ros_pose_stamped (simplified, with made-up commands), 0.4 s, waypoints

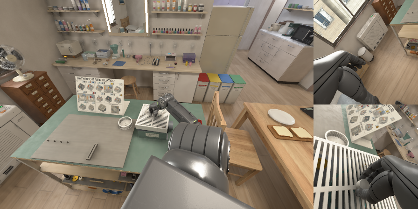R 370 -567 155, 0 0 -100, 94 -34 0, 17, tips 13 23 104, 20 53 106, 3 54 105, -9 35 47, -18 35 43. L 384 414 421, 0 0 -100, -100 0 0, 81, tips 13 10 103, 18 -89 104, 3 -90 105, -11 -90 102, -24 -88 86. Base. Head -62 42. Camera 90 -74 753, 34 -66 -67, -89 -46 0
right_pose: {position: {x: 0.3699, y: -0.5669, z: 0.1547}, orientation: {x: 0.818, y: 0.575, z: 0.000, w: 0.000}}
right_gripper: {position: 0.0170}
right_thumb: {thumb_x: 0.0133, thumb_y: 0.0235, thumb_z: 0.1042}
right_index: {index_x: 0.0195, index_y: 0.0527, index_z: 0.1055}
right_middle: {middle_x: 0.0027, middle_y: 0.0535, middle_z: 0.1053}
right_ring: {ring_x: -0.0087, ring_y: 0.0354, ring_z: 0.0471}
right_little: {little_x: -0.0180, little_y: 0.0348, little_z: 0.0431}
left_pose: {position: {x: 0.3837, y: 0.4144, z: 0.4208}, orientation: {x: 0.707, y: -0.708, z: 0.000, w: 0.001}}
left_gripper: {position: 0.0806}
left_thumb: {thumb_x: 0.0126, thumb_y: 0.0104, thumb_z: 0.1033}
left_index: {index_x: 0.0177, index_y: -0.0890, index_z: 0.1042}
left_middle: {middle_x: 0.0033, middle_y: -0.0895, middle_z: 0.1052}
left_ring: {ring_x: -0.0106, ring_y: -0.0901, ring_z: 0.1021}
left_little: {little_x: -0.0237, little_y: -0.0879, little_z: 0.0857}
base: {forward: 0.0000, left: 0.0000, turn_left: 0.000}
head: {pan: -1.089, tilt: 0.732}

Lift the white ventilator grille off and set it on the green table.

right_pose: {position: {x: 0.3691, y: -0.5658, z: 0.1660}, orientation: {x: 0.818, y: 0.575, z: 0.000, w: 0.000}}
right_gripper: {position: 0.0020}
right_thumb: {thumb_x: 0.0138, thumb_y: 0.0499, thumb_z: 0.0932}
right_index: {index_x: 0.0175, index_y: 0.0375, index_z: 0.1000}
right_middle: {middle_x: 0.0047, middle_y: 0.0406, middle_z: 0.0988}
right_ring: {ring_x: -0.0087, ring_y: 0.0364, ring_z: 0.0472}
right_little: {little_x: -0.0171, little_y: 0.0340, little_z: 0.0438}
left_pose: {position: {x: 0.3836, y: 0.4146, z: 0.4207}, orientation: {x: 0.707, y: -0.708, z: 0.000, w: 0.000}}
base: {forward: 0.0000, left: -0.0001, turn_left: 0.000}
head: {pan: -1.087, tilt: 0.732}
